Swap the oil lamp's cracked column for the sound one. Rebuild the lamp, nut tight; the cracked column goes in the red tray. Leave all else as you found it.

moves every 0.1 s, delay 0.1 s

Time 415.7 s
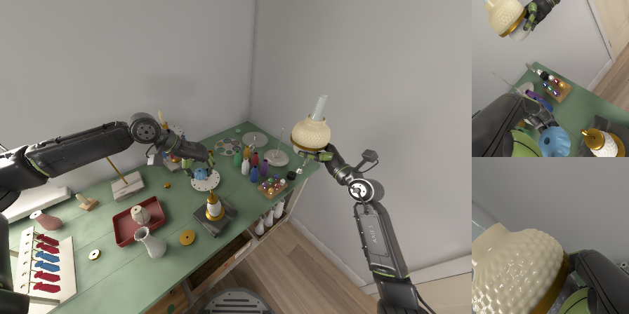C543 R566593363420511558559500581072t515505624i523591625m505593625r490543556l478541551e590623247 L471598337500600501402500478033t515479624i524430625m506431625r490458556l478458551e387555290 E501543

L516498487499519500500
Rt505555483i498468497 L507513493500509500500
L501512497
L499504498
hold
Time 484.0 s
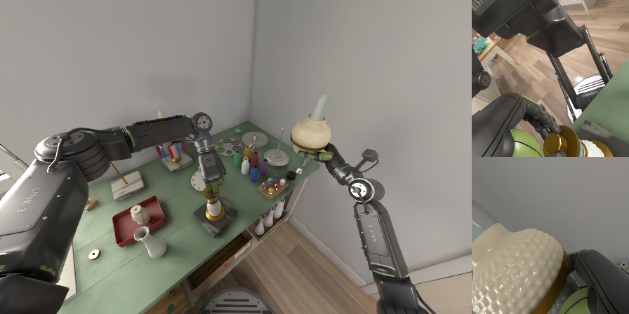C543 R566593363420511558559500581072t515505624i524591626m506593625r490543556l478541551e590623247 L476614334500600500466500594020t517471625i524435626m506435626r490457556l478458551e417555309 E501543

hold
hold
hold
L500498499500513500500
L500499499500524500500t493486496m500507497
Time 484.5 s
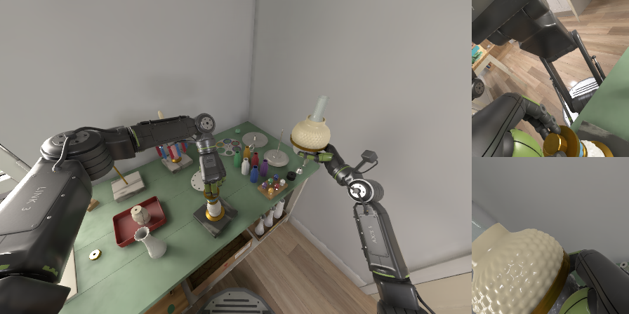C543 R566593363420511558559500581072t515505624i524591626m506593625r490543556l478541551e590623246 L476615334501600500473500596020t517471624i524436625m506435626r490457556l478458551e419554310 E501543

L501499499500526501500
L501499499500521501500
L501498499500513500500
hold
hold
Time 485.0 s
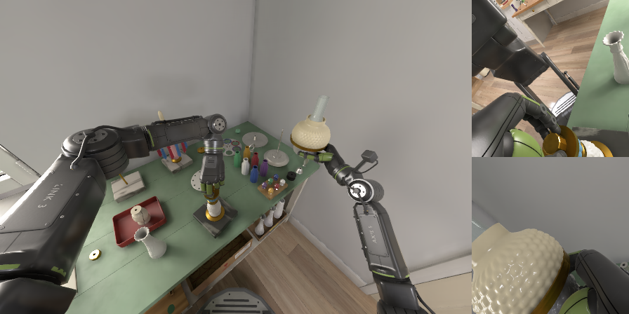C543 R566593363420511558559500581072t515505624i524591626m506593625r490543556l478541551e590623246 L476615334500600499507501600020t518470624i524436625m506435626r490457556l478458551e427555312 E501543

L500499498501513500500e510496503
L501499498501524500500
L501498498500526501500e519489503
L500499498500522501500
L499499499500513501500
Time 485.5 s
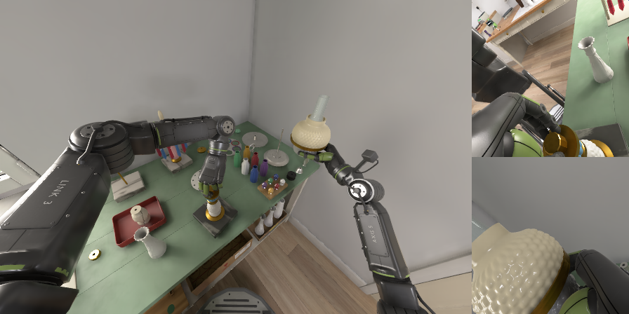C543 R565593363420511558559500581072t515505624i524591626m506593625r490543556l478541551e589623246 L476615334500600500539500592020t515470624i524435626m506436625r490457556l478458551e432551313 E501543

L498499499500506500500
L498499499e503497500
Lt501489497i498511497m500505499
Rt507555483
Lt502491498i499508498m500504499
